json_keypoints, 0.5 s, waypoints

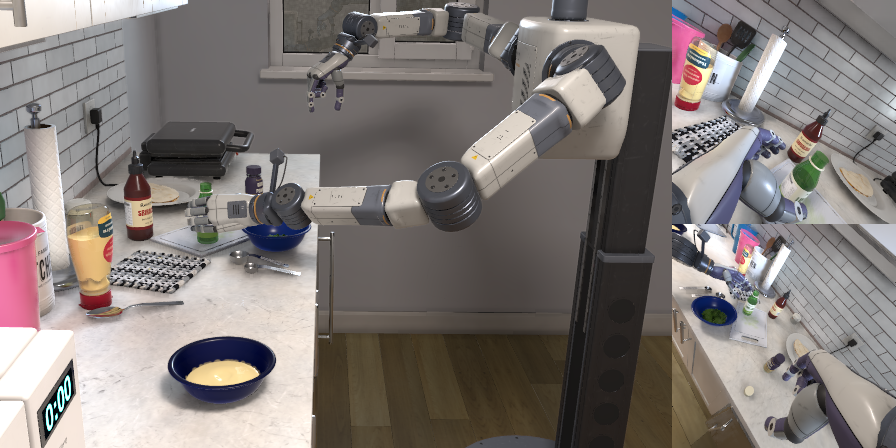R 550 -337 255, 0 0 -100, 91 41 0, 37, tips 15 11 125, 15 83 126, 6 43 74, -10 40 66, -22 39 59. L 784 62 103, 41 -85 -35, -91 -40 -8, 80, tips 15 1 124, 21 -94 125, 4 -95 125, -13 -95 121, -28 -95 107. Camera 551 1602 585, -2 -95 -32, -100 1 2
{"right": {"points": [550.4, -338.0, 375.1, 524.1, -349.2, 255.1, 576.1, -325.8, 255.1], "thumb": [15.5, 10.9, 124.5], "index": [15.3, 82.5, 125.9], "middle": [6.5, 43.2, 74.0], "ring": [-10.0, 40.2, 65.8], "little": [-21.8, 39.5, 59.1]}, "left": {"points": [734.7, 163.4, 144.5, 738.2, 41.7, 98.8, 829.0, 82.1, 107.2], "thumb": [15.4, 0.5, 124.2], "index": [20.6, -94.1, 125.4], "middle": [4.5, -94.5, 125.4], "ring": [-12.9, -94.9, 121.4], "little": [-28.1, -95.4, 106.7]}}

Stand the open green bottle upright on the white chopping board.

{"right": {"points": [550.1, -338.3, 375.4, 523.6, -349.6, 255.4, 575.9, -326.2, 255.4], "thumb": [15.5, 11.0, 124.5], "index": [15.4, 83.5, 125.8], "middle": [6.5, 43.3, 73.6], "ring": [-10.0, 40.3, 65.4], "little": [-21.6, 39.5, 59.1]}, "left": {"points": [690.4, 201.0, 202.7, 693.3, 79.3, 157.2, 784.4, 119.2, 165.6], "thumb": [15.6, 1.0, 124.7], "index": [20.5, -93.9, 125.4], "ring": [-12.9, -94.1, 121.7], "little": [-28.0, -95.5, 106.6]}}
